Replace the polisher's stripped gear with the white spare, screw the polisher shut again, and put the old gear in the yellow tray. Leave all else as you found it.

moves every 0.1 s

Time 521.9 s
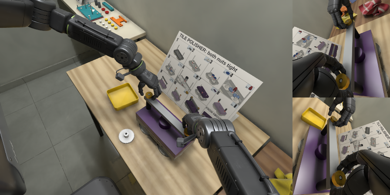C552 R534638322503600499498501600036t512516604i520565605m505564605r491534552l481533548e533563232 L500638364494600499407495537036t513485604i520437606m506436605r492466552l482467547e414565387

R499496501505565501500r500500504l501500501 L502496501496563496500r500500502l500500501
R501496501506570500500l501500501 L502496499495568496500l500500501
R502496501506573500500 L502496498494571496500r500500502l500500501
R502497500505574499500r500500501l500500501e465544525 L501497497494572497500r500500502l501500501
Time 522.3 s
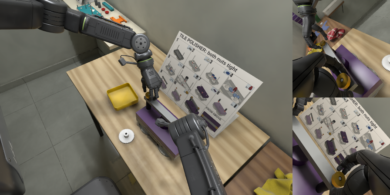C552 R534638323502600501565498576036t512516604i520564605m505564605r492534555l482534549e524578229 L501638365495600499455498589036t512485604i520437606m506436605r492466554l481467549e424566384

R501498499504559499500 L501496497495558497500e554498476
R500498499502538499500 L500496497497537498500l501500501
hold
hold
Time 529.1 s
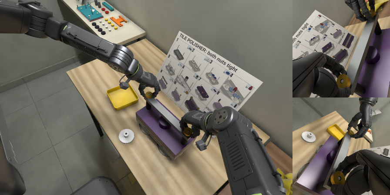C552 R535638323502600498441502581023t513522604i521558606m505557605r492534549l482533544e531567237 L501638364498600499401498483024t512478604i520443606m505440605r492466549l482466544e410571385

R499499499501430502500i499494499r499501499e490498566 L500499502502428498500t503493498i499508498m500509497r500499500
R499499499501444502500t499508498i498491498m500495499 L499499502502442498500t503487497i498511497m500512496
R499499499500465502500t500512497i498489497m500492497r500501500l500501499 L498499501502463499500t503478493i498514496m499513495r500499499
R499499499500483501500t500513497m500491497r500501499 Lt502477493l500500499
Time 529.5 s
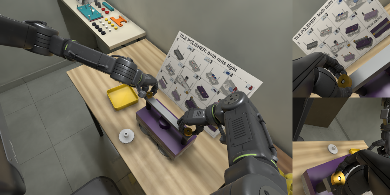C552 R535638323500600500407500537023t512522604i520557606m505557605r491535548l482534543e529567254 L501638364500600500426500432022t514479604i520444605m505444605r492465548l482465544e413582376

R499499499m500492497 L498499500501493500500t501479493m500510496
Rr500501499 Lt500482495i498511497m500509497r499499499
Rt501512497m500493498 Lt500486496i498509497m500507498
Rt501510497i499492498m500494498 Lt499491498i498507499m500505499r500499499
R499499499500500499500t500505499i499496499m500497499 L498499500499500502500t500496499i499503499m500502499
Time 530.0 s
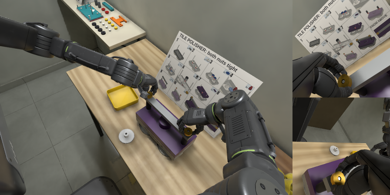C552 R535638323500600500406500534023t513522604i520557606m505557605r492536547l482535543e529567256 L501638364500600500429500430023t514479604i520444606m505443605r491464547l482465543e414583375

R499498498501500498500t499500500i500501500m500500499 L499498499498500503500t501500500i501500500m500500499r501501500
R499498498501515497500t500499500m500501500 L499498499497515504500t500501500i500499500m500499500
R499498498502535498500t500498500i500502500m500502500e510500462 L499499499497536502500t500501500i500499500m500499500
R498498498502554499500t500498500i500502500m500502500 L499499499497554500500t500502500i499498500m500498500
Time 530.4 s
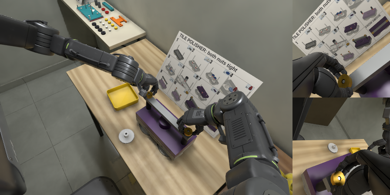C552 R535638323503600500411502545027t512520604i521560606m505559605r492536547l482535543e530567251 L501638364496600498420496440026t515480604i521442606m505441605r492465547l482465543e413581377

R499498498502565501500t500496500i500503500m500504500 L498499498497565499500t500504500i500497500m500497500
R498498498503568501500t500496500i499505500m500505500r500500503l500500502 L498498499497568498500t499505500i500494499m500495499r500501501l500500502e500458529
R497498499504567502500i499503499m500503500r500499503l500499503e501500459 L499498500497567497500i500495499m501495499r499501505l500501503
R496498500505565502500t500498500m500501500r500498506l500499505e493512465 L500497503497564497500t499502500i499497500l500502505
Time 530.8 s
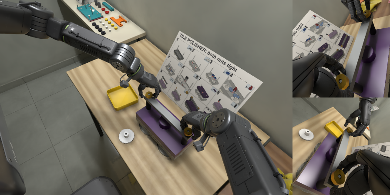C552 R536638322504600498461504592036t512516604i520564606m505564605r492535549l482534545e532566235 L501638363494600498400494507036t514485604i521436605m505436605r492466549l482466545e412569385

R495497501505564502500r500500503e483527472 L501497505497563496500t499500500i499500500m501499500
R496497502505565501500i500499500r500500503e475538481 L502496504496563496500t499500500m500501501r500500502l500500502
R499496502505568500500r500500502l500500501e469543492 L503495501495566496500m500502501r500500502l501500501
R501497501505571499500l500500501e465545505 L502495498495569496500l501500501
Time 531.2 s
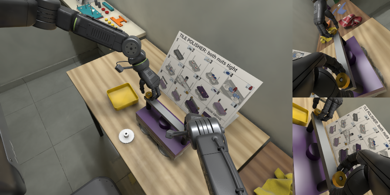C552 R534638322501600499529501596036t512515604i520564605m505564605r492534553l482534548e526575228 L501638365494600500427496568037t513485604i520436605m506435605r491466553l482467548e420565386

R502497501504572499500r500500502 L502496497494571496500r500500502
R502497500503565499500 L501496497495564497500l500500502
R501498499502545499500r500500501l501500501 L500497497496544498500
R500498499501525498500 Lr500500501l500500501
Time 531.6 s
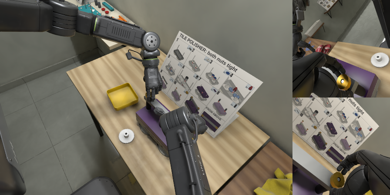C552 R535637323501600501583499556036t512515604i520563605m505564605r492534555l482533549e516587233 L501638364497600498486502599036t513485604i520436605m506436606r492466555l482467550e435566379

L499498498499510500500
R498499499500504499500l500499501 L499498498
hold
hold
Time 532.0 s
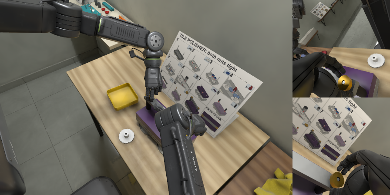C552 R535637323502600501588498548036t512515604i520563605m505564605r492534555l482533550e515588234 L501637364497600497495503600036t513485604i520436605m506436606r492466556l482467550e437566378

R499500500499501501500t500504500i500496500m500495500 L499500500502500498500t500496500i500504500m500505500
R499501500499501502500 L499501500503500496500t500495500i500505500m500506500
R499501500499500502500t500504500i500496500m500495500 Li500505500m500506500
R499500500499496501500t500504500i500496500m500496500 L498500499502497498500t500496500i500504500e496497504
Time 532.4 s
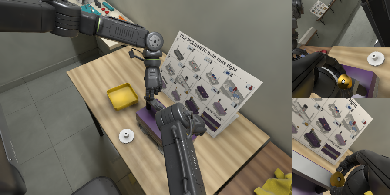C552 R535638323500600500588500548028t512519604i520559605m505559605r492534555l482533550e515588235 L501638364499600499495501600028t513481604i520441605m506441606r492466556l482467550e436566379

R500500499499478500500t501504499i500499500m500498499l500500499 L499500499501479499500t500490498i500504499m499505498
R500500499500458500500t502522494i499490498m499490496r500500498l500500498e523477480 L499500500501458500500t502474491i499512496m499513494r500500498l500500498
R499500499500442500500t505537483i498482494m499482492l501500498 L499500500500441500500t504465484i498516494m499518491l501500498
R499499499500434501500t506545472i497476490m499478488r500500498l501500498 L499499500500433499500i498516495r500500497e451493521
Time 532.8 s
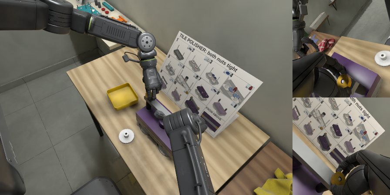C552 R534638323500600499566501575022t513522604i520557605m504557604r492534554l482533549e520583230 L501638364499600501462498593022t513478604i520443604m505443605r492466554l482467549e427566383

R500499499501434501500t505541476i497479491m500479490r500500498l501501498 L499499500500433499500t505464482i497518494m499521491l501499498
R500499499501437501500t504538480r500500498 L499499500499436498500t504465483m499520491r500500498l501500498
R501499499501440501500t502532485i499482494m500482493r500500498l500500498 L498499499498440497500t503472488i498515495m501516494r500500498l500500498e472502506
R501499499501442501500t501526490i500486496m500486495r500500498l500500498 L499499498498441497500t500478492i499512497m503511496r500500498l500500498
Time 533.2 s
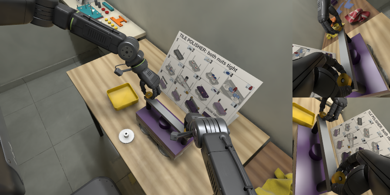C552 R534638323500600498502502600021t513523604i519557605m505557604r492534552l483533547e529570230 L501638364498600502411497546020t515477604i520442605m502445604r492466552l483467547e416562388

R501499500501441501500t500518494i500490498m500490497r500500498 L499499498499440497500t499485496i499509498m503507498r500500498l500500498
R500498500501438501500t499512496i499493498m501493498r500500498l500500498 L499499498500436498500t499491498i498506499m501506498r500500498
R500499500502433501500t498508498i499495499m501495499r500500498 L500499500501432498500t501495499i498504500m501506499r500499498l500500498
R499499500501430502500t497505499i499496499m501496499r500500498l500501498 L500499501502429498500t503497500i499503500m501505499r500499498
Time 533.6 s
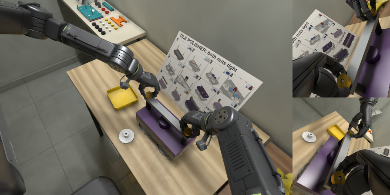C552 R535638323502600498441502580023t514522604i520558605m505557605r492534549l482533544e531568239 L501638364498600499402498482023t510477604i520442605m505442606r492466549l482467545e410573383

R499499500501435502500r500501499l500501499e490495564 L500499501502434498500t504498500i499503499l500499499e515537467
R499498499501454502500t497510498i499493499m500493499 L499499500502453498500t503498500i499503499m500504499r500499500l500499500
R499498499t499517495i498491498m500491497l500501500 L499499500501473499500i499502499r500499501l500499501
Rt500521493i498489497m500489496r499501499 Lt502494499i499504499m500504499r500500502l500500502
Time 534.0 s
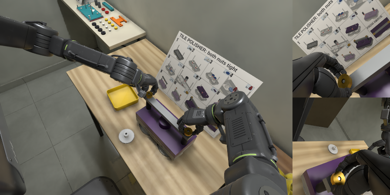C552 R535638323500600500407500537023t512522604i521557605m505557605r492535548l482534543e529567254 L501638364500600499427500432025t512480605i520442605m506443606r492465549l482466544e413582375

Rt500518494i498490497m500490496l500501499 Lt502490498i499505499m500505499r499500500l500500501
Rt500515496i499492498m500492498 Lt502488497i499507499m500506498l500500499
Rt499508498i499495499m500495499r500501499 Lr500499498
Rt499505499i499497499m500497499 Lt502492498i499504499m500504498r500500499
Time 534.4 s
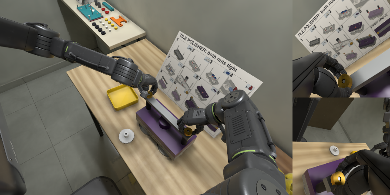C552 R535638323500600500406500534023t512522604i520557605m506557606r491536547l482535543e529567255 L501638364500600500429500429023t512479604i520442605m506443606r491465548l482466544e413583375

R499498499501500498500t500502500i500499500m500499500r500500501 L499498499499500502500t500499500i500501500m500501500r500500501l500500501
R499498499501506497500t500500499i500501500m500500499r500499501 L500498498498506503500t500501500i500499500m500499500
R499498498502525498500t500499500i500501500m500501500 L500498498497525503500t500502500i500498500m500498500
R499499498502545499500t500498500i500502500m500502500 L499499498497545502500t500502500i500498500m500498500
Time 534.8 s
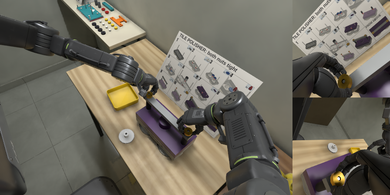C552 R535638323503600501411502546027t512520604i521559605m506559605r492535548l482535543e530567252 L501638364497600498421496439028t512481605i520441606m506441606r491465549l481466545e413582376

R499499498502560500500t500498500i500502500m500503500e509500446 L499499498497560500500t500503500i500497500m500498500e487466529
R499499498502567501500t500496500i500505500m500505500r500500502l500499502 L498498499497567498500t500505500i500496500m500494500r500500501l500500501
R498498498503567502500i499504500m500505499r500498503l500499503 L498498500496568497500t500504500m500494499r500502503
R497498499504566502500m500502500r500499505l500498505e496507461 L499497502496566497500t500502500l500500501
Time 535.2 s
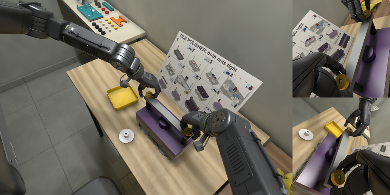C552 R535638322504600498461503592035t512516604i520564606m506564605r492534550l481534545e532566236 L500638363494600498400494507037t512485605i520437606m506435605r491466551l481466546e411571385

R495497500505564502500t501498500l500499503 L501497504497564497500m500500499r500501503l501502503
R496497501505564501500r500500503l500500502 L502496504497563496500
R498496502505566500500i500499500l501500501 L502496502496565496500m500502500r500500502
R500497501504569499500r500500502l501500501 L502496499495568496500l500500502
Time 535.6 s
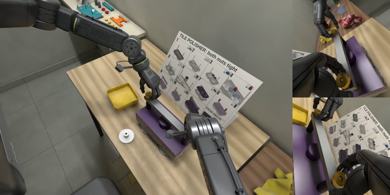C552 R534638323501600499528501596036t513515604i520564606m506564606r492534554l482533548e527574228 L501638365494600500427496569037t512485605i520436606m506436605r491467554l482468549e418565387

R502497501504572499500l500500501 L501496498494570496500r500500502
R502497500504572499500l500500501 L501497496494570497500e562499474
R502498499503556499500r500500501l500500501 L501496497495554498500e554494478
R501498498502535498500 L500496497497534499500e537493485
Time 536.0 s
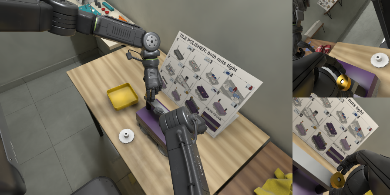C552 R535637323501600501583499556036t513515604i520563606m506564606r492534555l482533549e516587232 L501638364497600498487502599036t512485605i520436606m506436605r491467556l482467550e434566380

hold
Rl500500501
hold
hold
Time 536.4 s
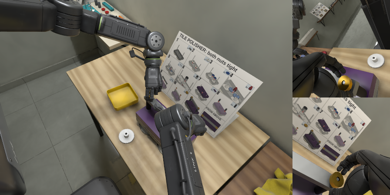C552 R535637323503600502588497548036t513515604i520563606m506564606r492534556l482533550e514589234 L501637364497600497496503600036t512485605i520436606m506436605r491467556l482467550e438565379

R499501500499500501500t500501500i500498500m500498500 L499501500502500498500t500498500i500503500m500501500
R500501500498501502500t500505500i500494500m500494500 L499501500503500496500t500495500i500506500m500505500
R500501500498500502500 L499501500t500495500
R499500500499496502500i500495500m500495500 L499500500502496498500t500495500i500505500m500505500
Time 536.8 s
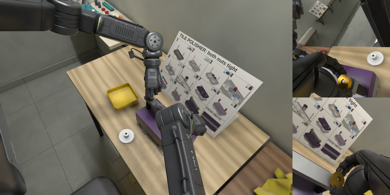C552 R535638323501600500588499548027t513518604i520558606m506558606r492534556l482533550e514589235 L501638364499600500496500600028t512481605i520441606m506441605r491467556l482467550e436565379

R499500500500478501500t500501500 L499500499501478499500t501495499i499504499m500502500
R499500499500458501500t502519495i499490497m499491496r500500499l501500499 L499500500501457499500t502478494i498512497m499509497r500499498l501500499
R499499499500442500500t504537484i498481493m499482492r500500497l501500498 L499500500501440499500t504464483i497519493m499517492r500500497l501500498e452496522
R498499499500434500500t505542477i497477490m499480489 L499499500500432499500t505463481i497520492m499519491
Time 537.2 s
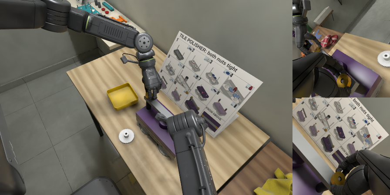C552 R535638323500600498559501580022t513522604i520556605m505556605r492534554l482533549e519584230 L501638364499600502453498588022t512477604i520443605m505442604r491466554l482467549e427565384

R499498499501436501500t504536482i497480492m499482491l500500498 L499499500499432499500t504468485i498519493m499516493r500500498l501500498
R500498499501440501500t503532486i498481494m499483493r500500498l500500498 L499498500499437498500t503473488i498517494m499514494r500500498l501500498
R501498499501443501500t503525491i499485496m499486495r500500498 L499499499498441498500t502479492i498513496m500510496r500500498e474500506
R502499499501444500500t501516495i499489497m502490497r500500498l501500498 L499498498498442497500t501485495i497510497m501507498r500500498l500500498
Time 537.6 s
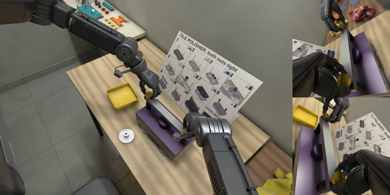C552 R534638323500600498497502600021t513523604i521556606m504557605r492534551l482533546e528572229 L501638364497600501408497539021t513477604i521443605m504443604r492467551l483467546e417561389

R501499500501443500500t500510498i498492498m501493498r500500498 L499499498499440497500t500491497i498508498m501504499r500500498l500500498
R501498500501439501500t499507498i498494498m501495498r500500498l500500498 L500498499500435497500t501493498i499506498m501504499r500500498
R500498499501434501500t498505499i498495499m500496499r500500498 L500498500501430497500i499508498m501506498r500499498l500499498
R500499499501430502500t498503499m500497499r500501498l500501499 L501498501502427498500t504489497i498511497m500509497e507544468
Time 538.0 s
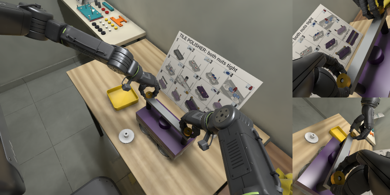C552 R535638323502600498436502577024t514522604i520558606m505557605r492534549l482533544e530569238 L501638364498600499404498472023t511477603i521442605m505441605r492466549l482467544e410572384

R499498499501432502500t498504499m500495499r500501499e492493566 L500498501502429498500t505479493i497515496m500513496
R499498499501450502500t498508498i499490497m500493498r500501500 L500498501502447498500t505469486i497519493m499517493r500499499l500499499
Rt499514496i499488496m500491497r500501499 L499498500502468499500
R500498499500487501500t500517495i498487496m500490496l500501499 Li497519494m500514494r500499499
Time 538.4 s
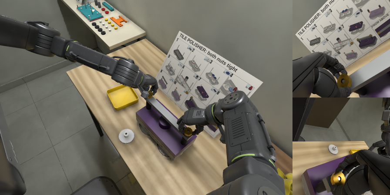C552 R535638323500600500407500536023t513522604i521557605m505557605r492535548l482534544e529568254 L501638364500600499432500427021t512477604i521444605m504444604r492465548l482466543e414582375

Ri498488497m500490497 Lt503475491i497514496m500510497r500499499l500499500
Rt501517495r499501499 Lt502482495i497510498m500507498l500499499
Lt502486496i497509497m500506498
Rt501515496i498489497m500491497 Lt502489497i498508498m500505498
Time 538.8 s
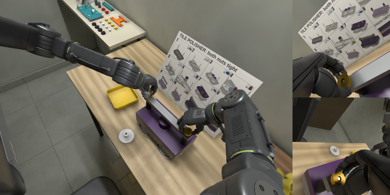C552 R535638323500600500406500533022t513522604i521557606m505556606r491536547l482535543e528567256 L501638364500600500434500425022t512478604i521443605m505443605r492464547l482465542e415583375

Rt500510498i498493498m500494498 Lt501492498i499506499m500503499
R499498498500500499500t500503499i499497499m500498499 L499498500498500502500t500497500i500502500m500501500
R499497498501503498500t500499500i500501500m500501500e505495495 L500497499497503503500t499500500i500499500m500499500
R499498498501521498500t500499500m500501500 L500498499497521503500t499501500i500499500m500499500
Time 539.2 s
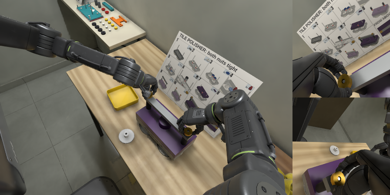C552 R535637323501600500406501535025t513521604i521559606m505558606r491536547l482535543e529567255 L501637364498600498433497426025t512480605i521442606m505442605r492464547l482465542e416582375

R499498498501542499500t500498500i500502500m500502500 L499498499497543501500t500501500i500498500m500498500
R498499498501558500500t500498500i500502500m500502500e510499447 L499499499497560500500t500502500i500498500m500498500e483468529
R499498498501566501500t500495500i500505500m500506500r500499501l500499501 L498499499497568499500t500506500i500495500m500494500r500501501l500500501
R498498499502566501500t500496500m500505499r500500503 L499498500497568498500t500505500i499495500r500502503l500502504
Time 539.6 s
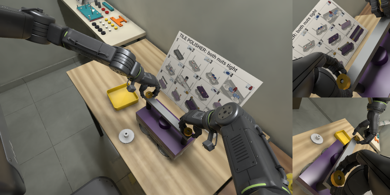C552 R535638322503600498442503581033t512517604i521563606m505562606r491535548l482535544e532566241 L501638363494600498402494479033t512484605i521438606m505437605r492465548l481465543e412575382

R498498499503564501500i499503499m500503499r500499503l501498503e507488466 L499498501496565497500i499497500m500495500r500501505l500501503
R496498500504561501500i499500499r500499506l501498503 L500497502496562496500t500501500m500499500r500501504l501502505
R495497501504559502500l500499504 L501496504497560496500m500501500l500500503
R495497501504559501500r500499504 L502496503497561496500r500500502
